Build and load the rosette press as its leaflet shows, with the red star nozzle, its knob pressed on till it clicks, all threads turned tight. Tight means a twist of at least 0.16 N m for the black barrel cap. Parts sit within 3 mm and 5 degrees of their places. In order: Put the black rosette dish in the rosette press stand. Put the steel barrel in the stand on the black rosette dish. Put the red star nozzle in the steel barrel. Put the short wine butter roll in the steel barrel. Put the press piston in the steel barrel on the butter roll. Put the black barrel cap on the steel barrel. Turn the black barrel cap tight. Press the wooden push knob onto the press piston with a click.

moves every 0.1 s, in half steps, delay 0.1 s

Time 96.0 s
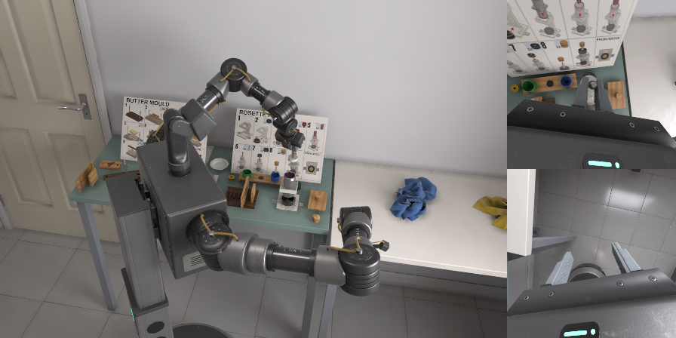C538 R597806500530595508525500403072e569722438 L549786654524587544587500452013e486700652

L499498502
hold
hold
hold
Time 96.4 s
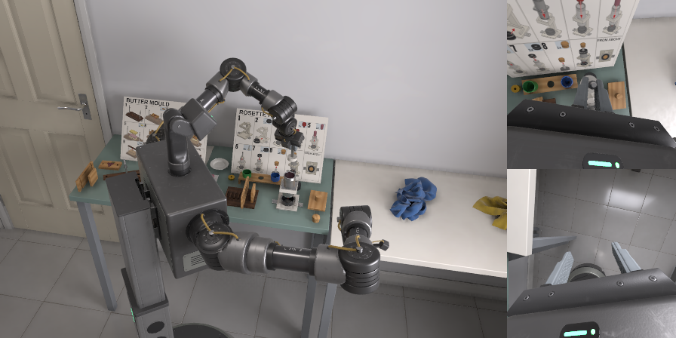C538 R597806501530595508525500403072e569722439 L548786655524587544588500452013e485700653

hold
L498496495500504500500
L497492487500510500500
L495486475500522500500
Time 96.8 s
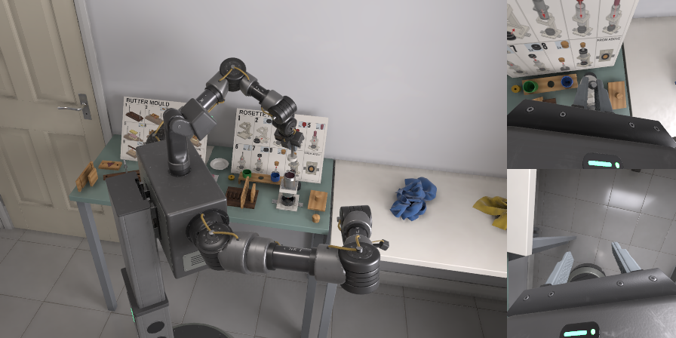C538 R597806501530595507525499403072e569722439 L548786654525587543587500450013e485700653

L493480465500530500500
L492476458500536500500
L491476455500538500500
L492480453500540500500
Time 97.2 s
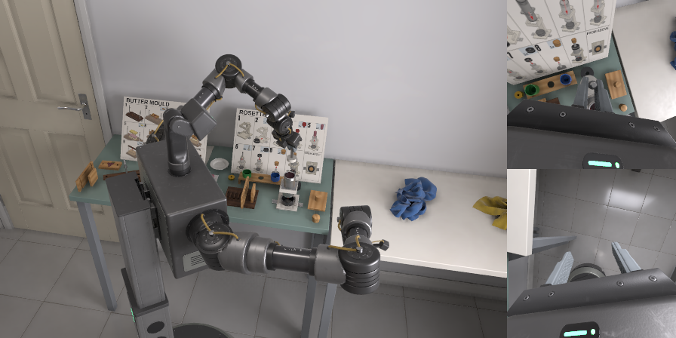C538 R597806501530595508525500403072e569722439 L547782646534587537573500432013e480697655

L491484451500540500500
L492488449498538499500
L493490452500536500500
L494496459500532500500e486494506
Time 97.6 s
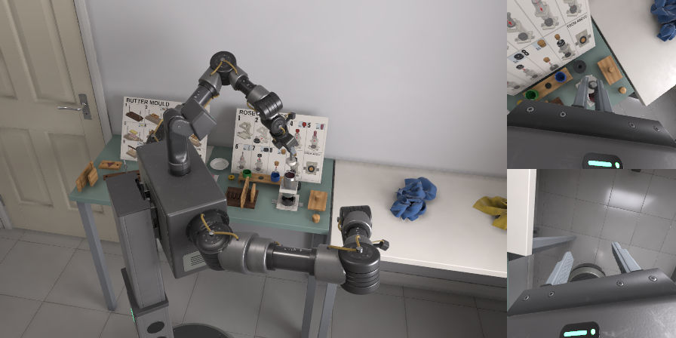C538 R597806501530595507525500403072e569722439 L546779637542587527553500415013e476696657

L495502466500528500500
L495510470500526500500
L496516473498526499500
L494524481500518500500
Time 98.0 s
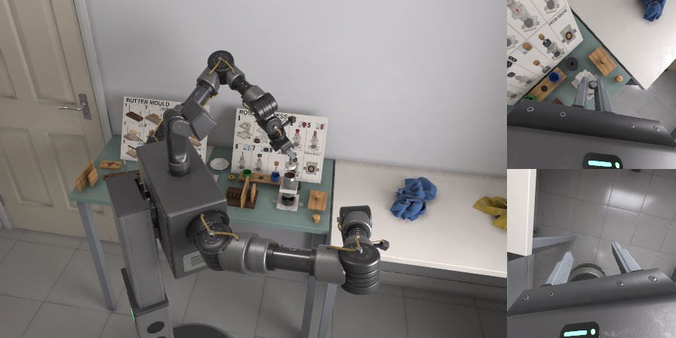C538 R597806501530595508525500403072e569722439 L545781631547586519537501407013e475697659

L496524491500510500500
L497518496
L499508497
hold
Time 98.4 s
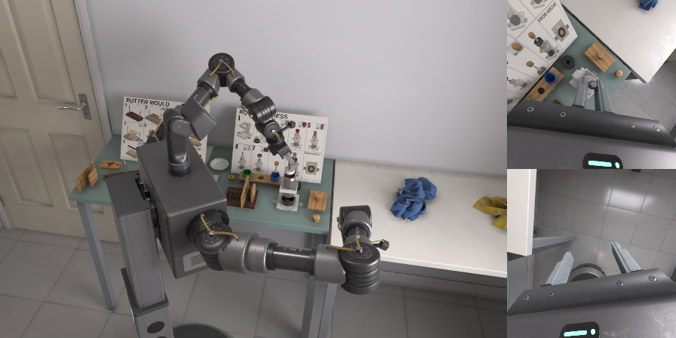C538 R597806501530595507525500403072e569722439 L544784630547587517532501405013e475699660

hold
hold
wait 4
L502500501497500505500
L505502503495500511500
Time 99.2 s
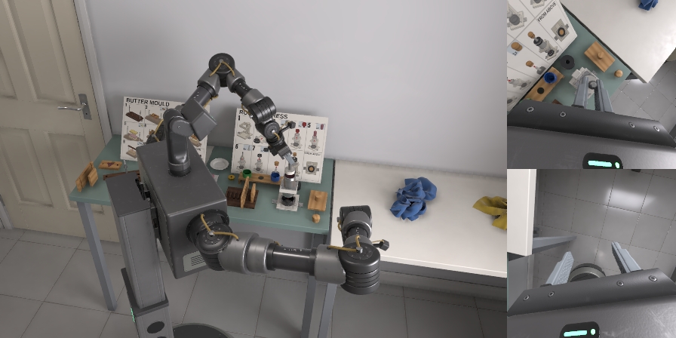C538 R597806501530595507525500403072e569722439 L544784629547587517533501405013e475699660

L510508503492500521500
L512510504492500525500
L511508501493500523500
L507506499494500517500
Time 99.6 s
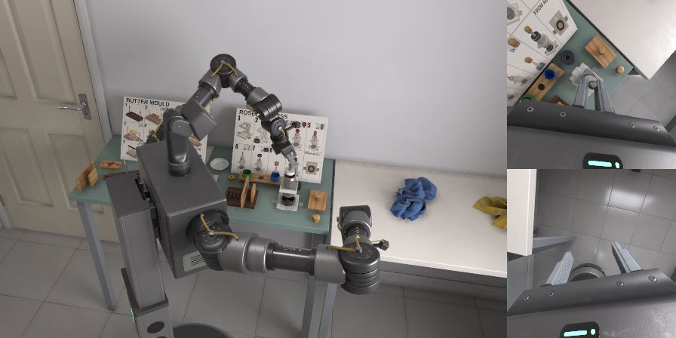C538 R597806501530595507525499403072e569722439 L546786630537592513533500405013e478700659

L503508499
L499512502498500504500
L501510503
L504506502
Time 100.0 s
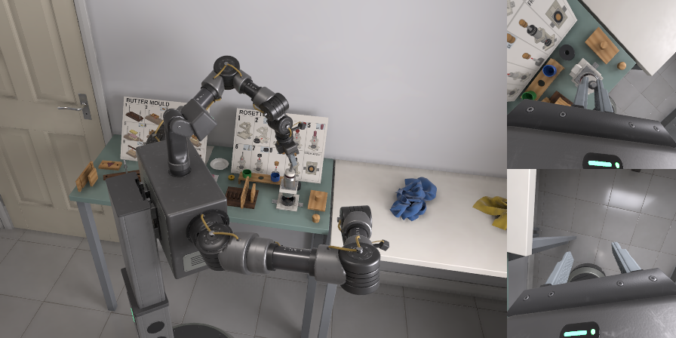C538 R597806501530595507525500403072e569722439 L547788630530595510533500406013e480701657

L504502500502500496500
L501500498504500493500
L496500498504500487500
L492502498504500482500
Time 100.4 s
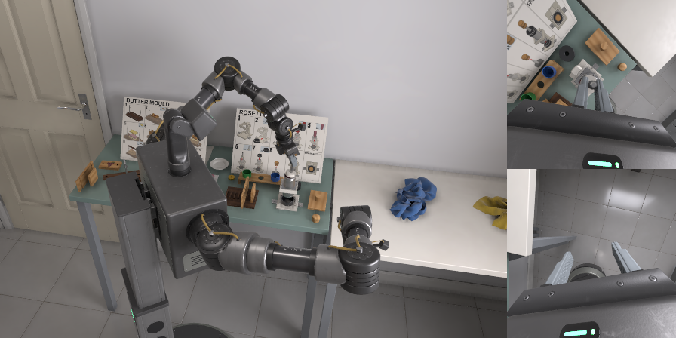C538 R597806501530595507525500403072e569722439 L547788630531594511533500405013e480701657

L489504499505500480500e486500511
L490506497505500480500
L493506496505500485500
L493506496504500487500
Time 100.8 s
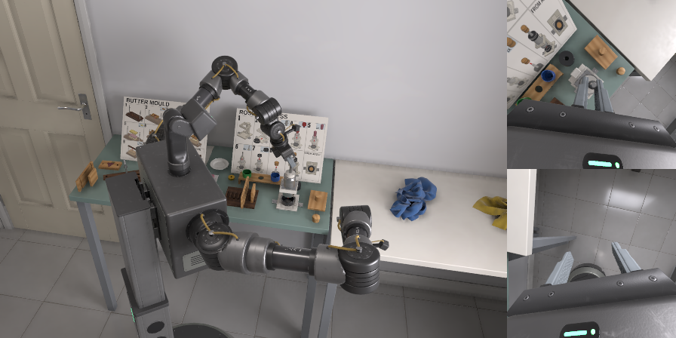C538 R597806501530595507525500403072e569722439 L546789630544589515533500405013e477702660

hold
hold
hold
L498514499
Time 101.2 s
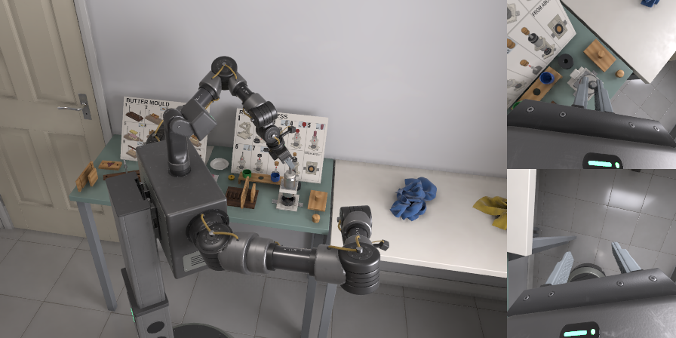C538 R597806501530595507525500403072e569722439 L545790629548586516533500405013e477703660

L498528499
L500536500
L500530500
L500520500
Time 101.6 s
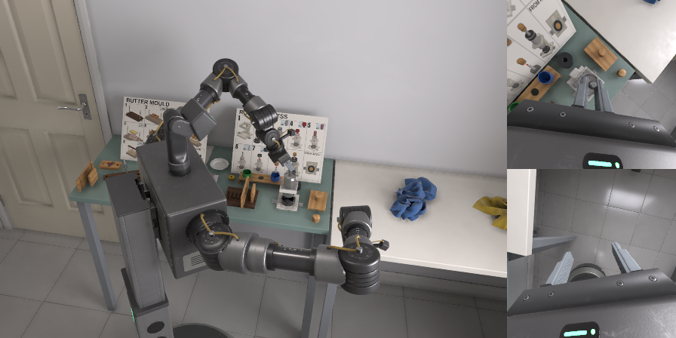C538 R597806501530595507525500403072e569722439 L545795629547587516533500405013e479707661

hold
hold
hold
L500498500500500500517
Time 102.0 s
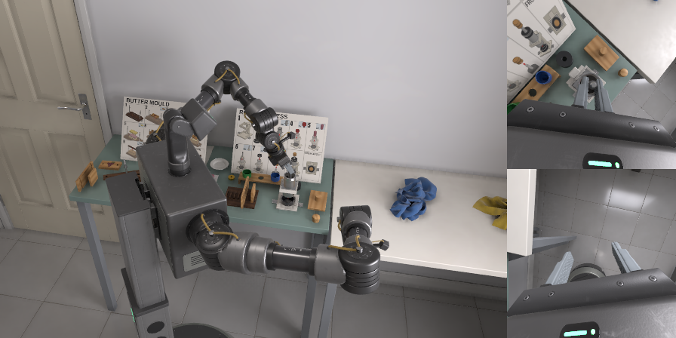C538 R597806501530595507525500403072e569722439 L545797629547587516533500405013e479708661

hold
hold
L498500499
hold
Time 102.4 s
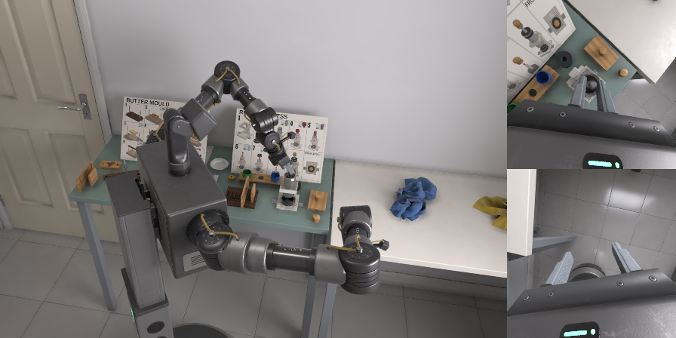C538 R597806501530595507525500403072e569722439 L545796629547587516532500405027e479707661

hold
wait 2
L500484500500500500540
L499468502500500500540
L502444505500500500540
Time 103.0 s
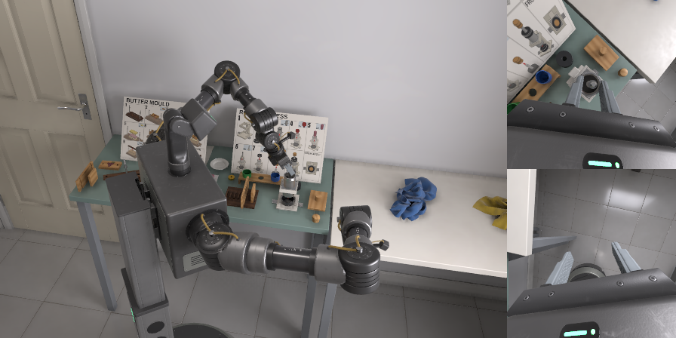C538 R597806501530595507525500403072e569722439 L545795629547587516533500405034e478706661

L505434512500498500531
L517440533496492507500e479462496
L527460554491484513500
L531496567487478518500
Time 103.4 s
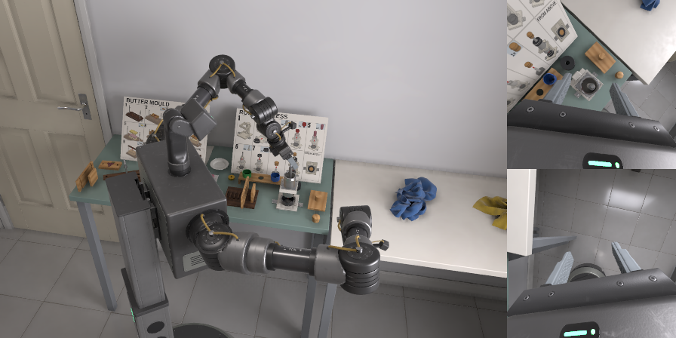C538 R597806501530595508525500403072e569722439 L547784634545588516536499407072e475700661

L531528572486476520500
L528558574487474522500
L523576570486472524500
L514588556486470524500
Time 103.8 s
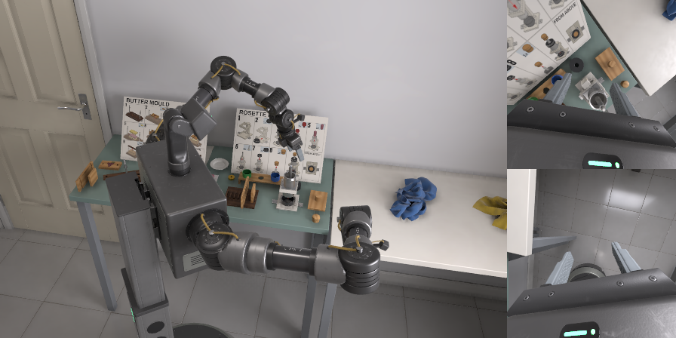C538 R597806501530595507525499403072e569722439 L552788645532594514548496413072e477704661

L507590539484470523500
L501590525484472523500
L497590519484472523500
L496590516486472524500
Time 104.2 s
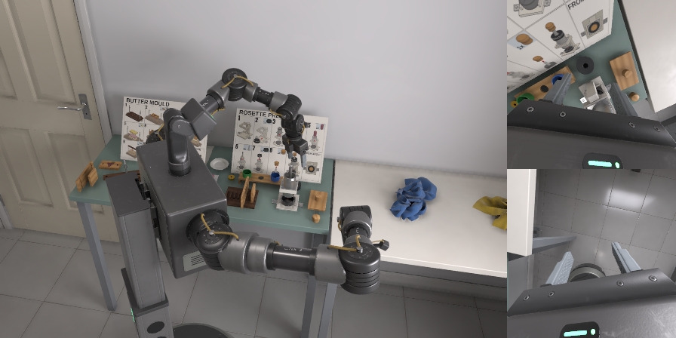C538 R597806501530595507525500403072e569722439 L553807655512599506567497426072e489719657

L498586513487476521500
L501570507492484512500
L500550504
L499526502
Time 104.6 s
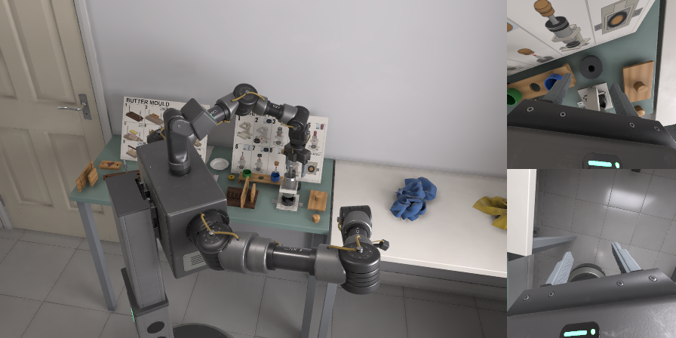C538 R598806501530595507525500403072e569722439 L553823657500600499577500436072e496730653

hold
hold
hold
hold
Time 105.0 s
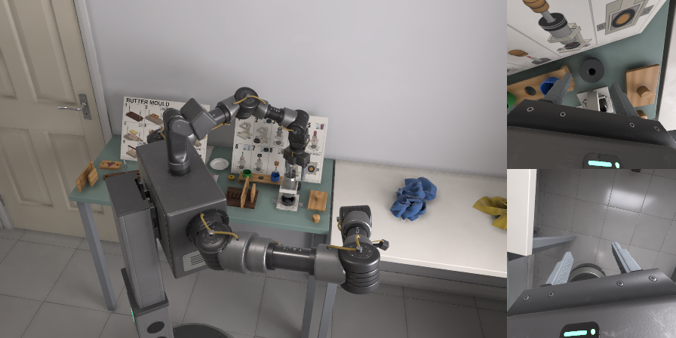C538 R597806501530595507525500403072e569722439 L553825657500600500577499436072e496731653

hold
L500510500
L500522500
L500544500501502503500e514522489
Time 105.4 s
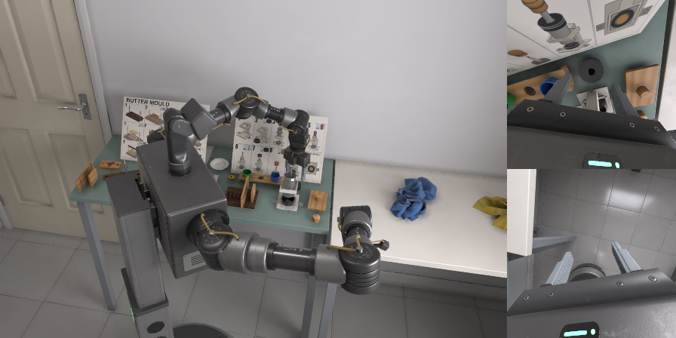C538 R597806501530595507525500403072e569722439 L553826657500600500577499436072e496732652

L502556501
L500558500
L500548500
L499538502
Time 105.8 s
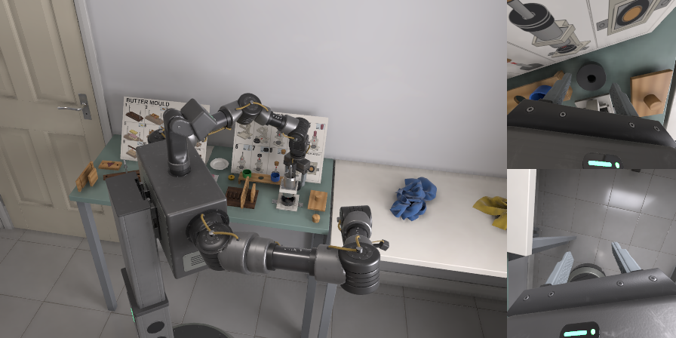C538 R598806501530595508525500403072e569722439 L554836657499600500576501435072e499738650

L499528502
L499516502
L500506500
hold
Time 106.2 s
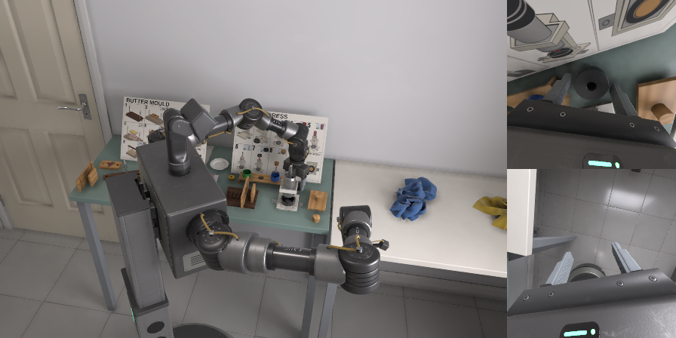C538 R597806501530595507525500403072e569722439 L553841657499600500576500435072e499741649

hold
L498500499500500500460
L498500499500500500460
L500500500500500500460
L500498500500500500460
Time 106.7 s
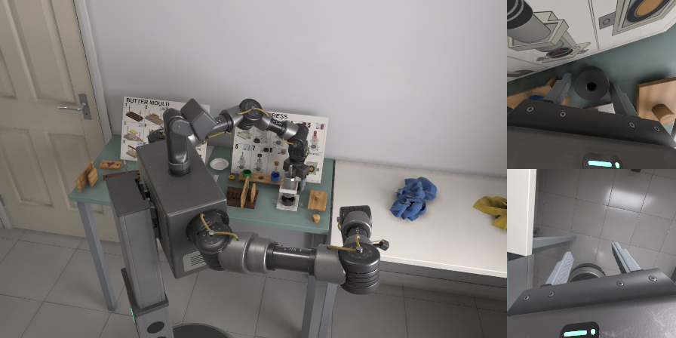C538 R597806501530595507525500403072e569722439 L553841657499600500576500435064e499741649

L500498500500500500490
L500498500500500500490
L500500500500500500490
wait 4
L500484500
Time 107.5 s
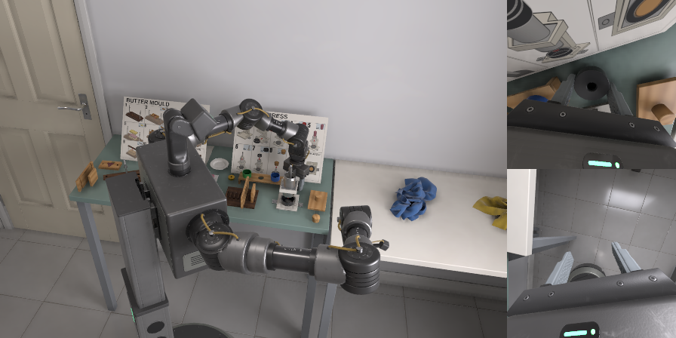C538 R597806501530595507525500403072e569722439 L553841657499600500576501435057e499741649

L500466500
L497436501
L493412501
L487392500
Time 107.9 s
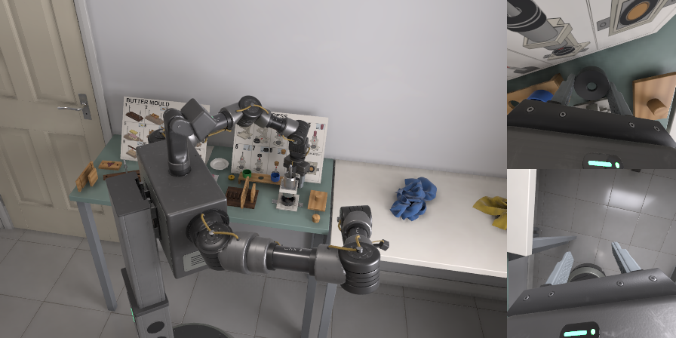C538 R597806501530595507525500403072e569722439 L553833657499600500576500435057e497734652

L482384500
L480378499
L480378499
L480380490
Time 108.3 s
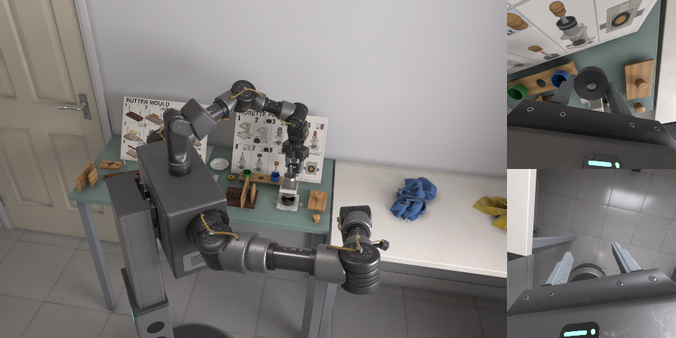C538 R597806501530595507525500403072e569722439 L550810657500600500576500435057e491719655

L481384479e472422497
L483398453e478420487
L485414428e485424477
L487434411e491436473
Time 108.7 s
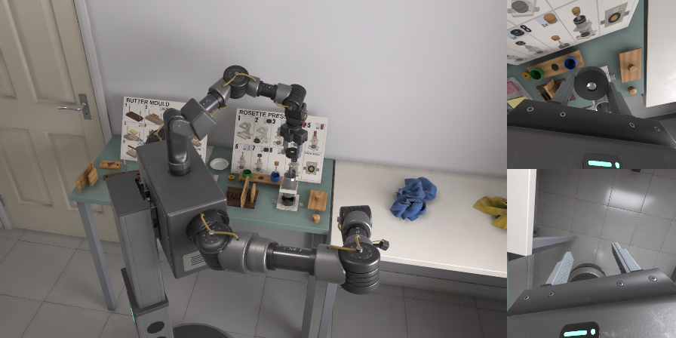C538 R597806501530595507525499403072e569722439 L547789651500600500576500435057e487704653

L488450407e496444469
L487476413e502462474
L487500427
L488518452
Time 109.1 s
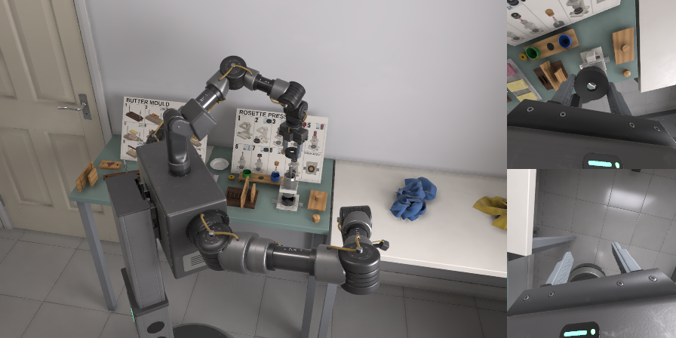C538 R597806501530595508525500403072e569722439 L545781634499600500576501435057e487696649

L495526475
L497520492498498499500
L499510497
hold
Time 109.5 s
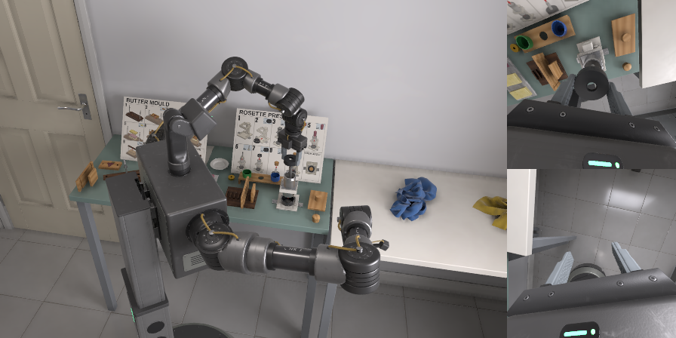C538 R597806501530595507525500403072e569722439 L544785629499600500577500436057e488698649

hold
hold
hold
hold
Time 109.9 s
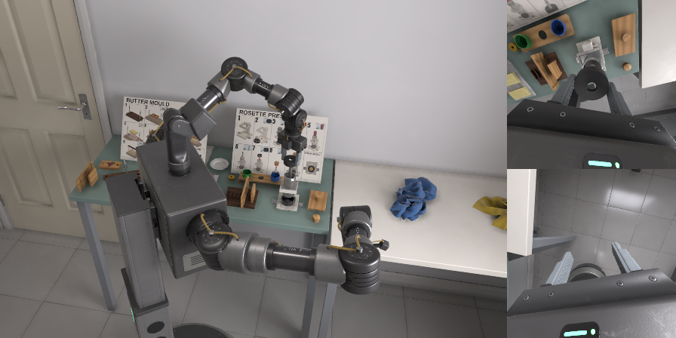C538 R597806501530595507525500403072e569722439 L544785629500600500577500436057e488698649

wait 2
L500506500
L502516501
L502528501
L502534501
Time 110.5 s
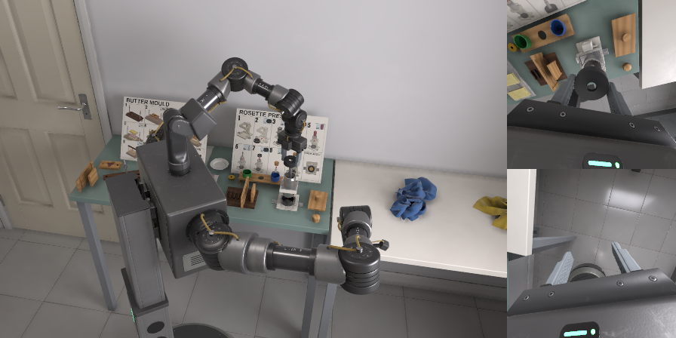C538 R597806501530595508525500403072e569722439 L544787629500600500577500436057e488700650

L500532500
L500524500501500498500
L500512500
hold
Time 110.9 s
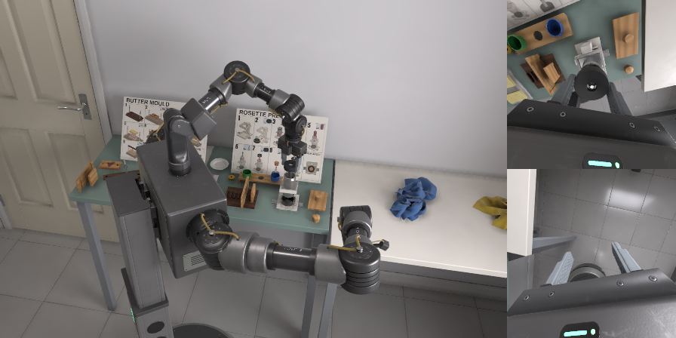C538 R597806501530595507525500403072e569722439 L544792629500600500577500436057e489702650

hold
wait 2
L499506497
L497512496
L499528497
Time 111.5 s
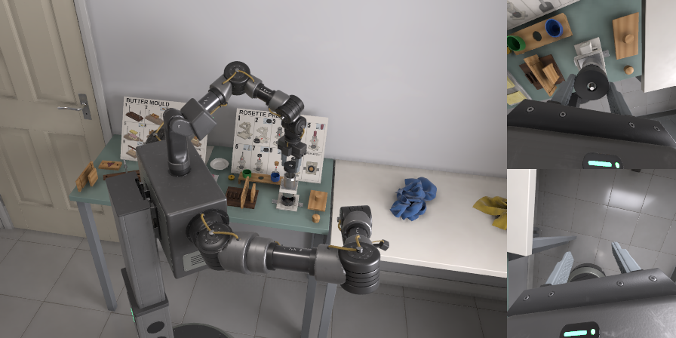C538 R597806501530595507525500403072e569722439 L544794629500600500577500436057e490704651

L500538500
L499540502
L499534502
L500524500
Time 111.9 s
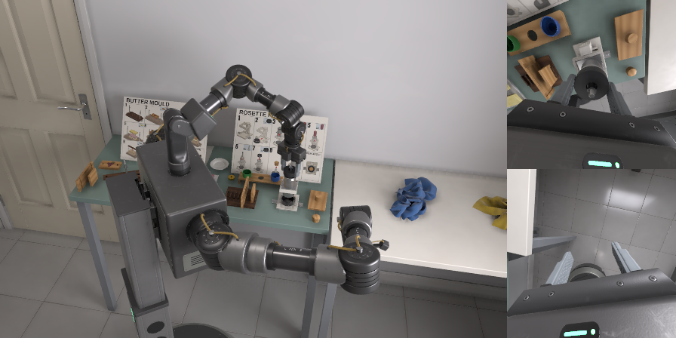C538 R597806501530595507525500403072e569722439 L544800629500600500577500436057e491708651

L500518500
hold
hold
L500504500
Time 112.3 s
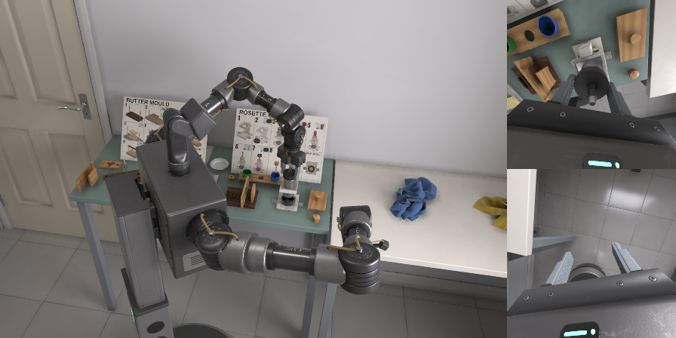C538 R597806501530595508525500403072e569722439 L544803629500600500577500436057e492709651

hold
hold
L500506500500538500500e501490494
L500506500500576500500
L500506500498604499500
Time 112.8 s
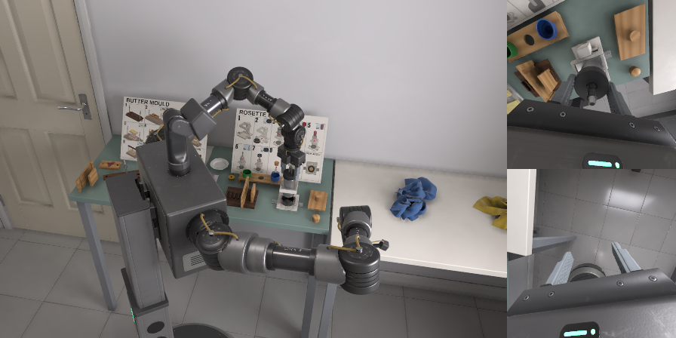C538 R597806501530595508525500403072e569722439 L544803629500600500561500421057e492707650

L500506500498610499500e498496499
L500506500500612500500
L500506500500614500500e501506503
L500506500499616502500
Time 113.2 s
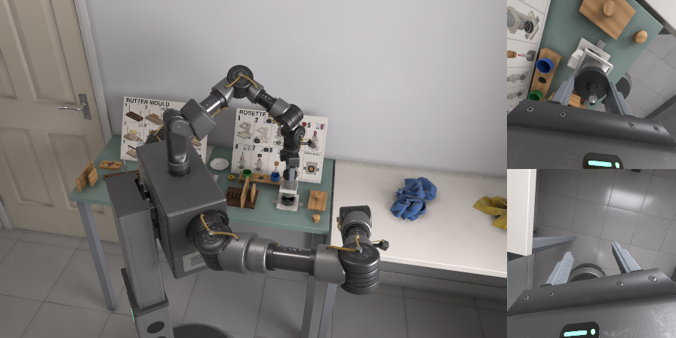C538 R597806501530595508526500403072e569722439 L544803629500600500493500400057e492706650

L500506500499614502500e501506503
L500506500499616502500e501508503
L500506500499616502500
L500506500499614502500e502506501
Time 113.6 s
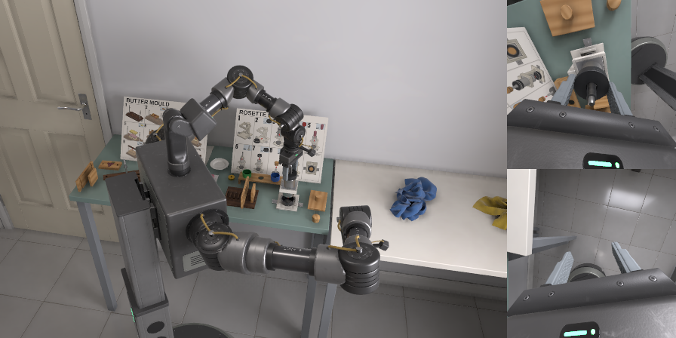C538 R597806501530595508525500403072e569722439 L544803630500600500427500432057e492707650

L500506500499614502500
L500506500499614502500
L501506498499614502500
L501506498499604502500
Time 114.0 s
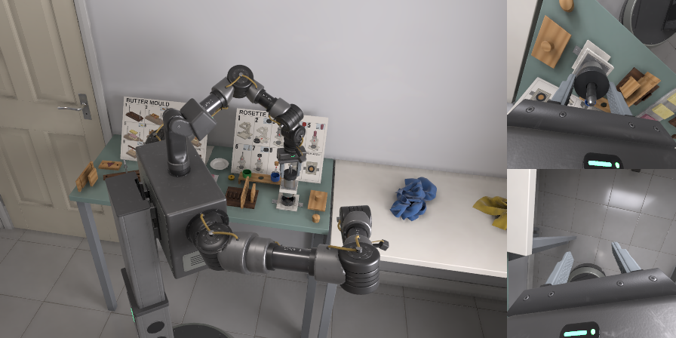C538 R597806501530595508525500403072e569722439 L544803630500600500400500491057e492706649

L501506498499590502500
L500506500499556502500
L500506500499526502500
hold
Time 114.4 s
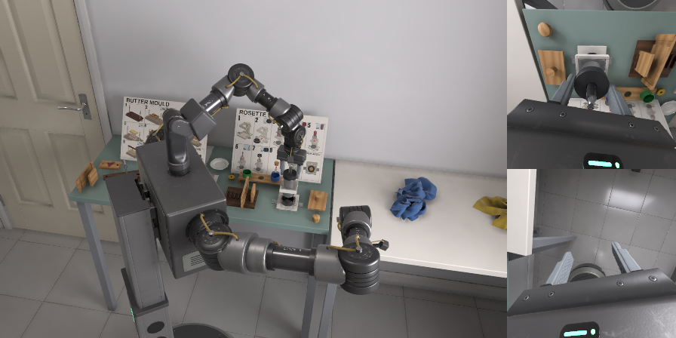C538 R597806501530595508525500403072e569722439 L544803630500600500408500539057e492703647

hold
hold
L500506500499500502510
hold
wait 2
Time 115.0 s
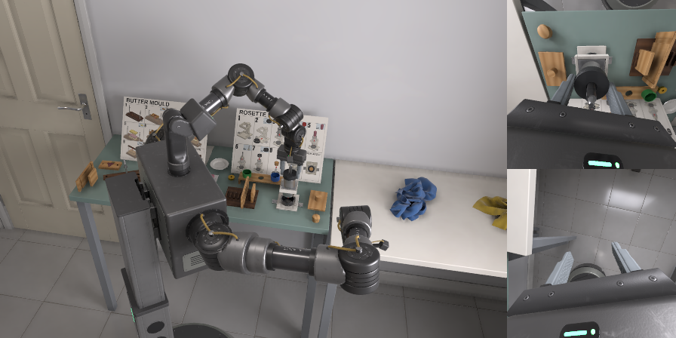C538 R597806501530595508525500403072e569722439 L544803630500600500409500541058e492703647

hold
L498498499
L498498499502480501500
L498498499502442501500
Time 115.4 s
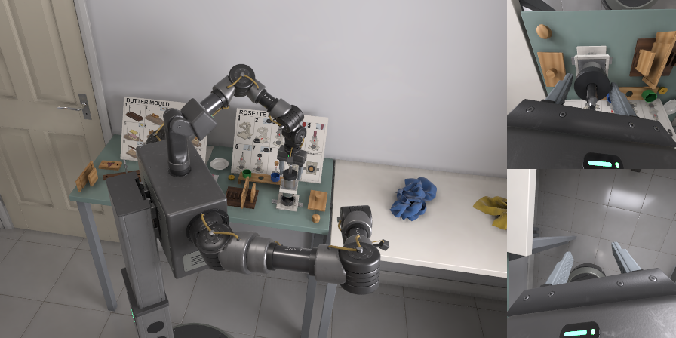C538 R597806501530595507525500403072e569722439 L544804630499600499409500541067e493704647

L500500500500410500500
L500500500501392498500
L497500501500388500500
L497500501500386500500
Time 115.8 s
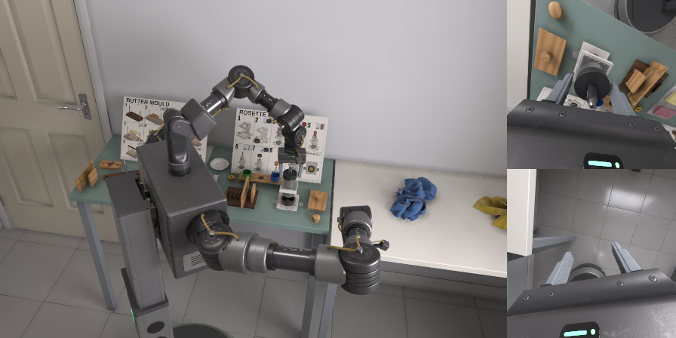C538 R597806501530595507525500403072e569722439 L544804630499600500402499483067e492708650

L498498499500386500500
L499500497502386501500
L500500500502386501500e499514506
L498500499500388500500
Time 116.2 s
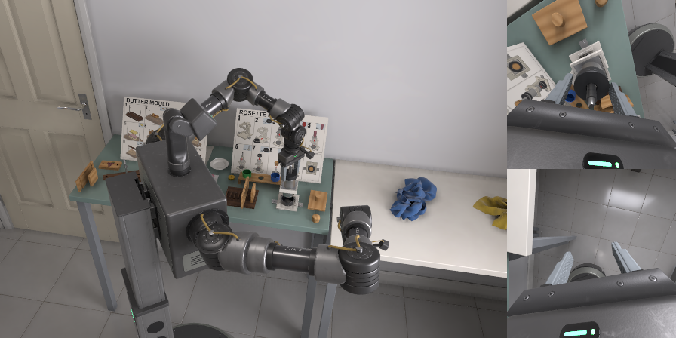C538 R597806501530595508525500403072e569722439 L544803629500600500433499425067e492711652

L500498500501386498500
L498498499500386500500e500510504
L499500497500386500500e504500497
L501500498500386500500
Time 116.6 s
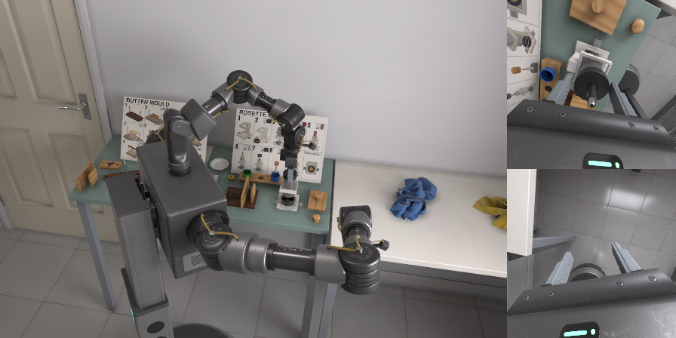C538 R597806501530595507525500403072e569722439 L544803629500600500502500400067e491714653

L501500498500386500500e501498498
L500500500500386500500
L500498500502386501500e501500498
L500500500500386500500e502496496
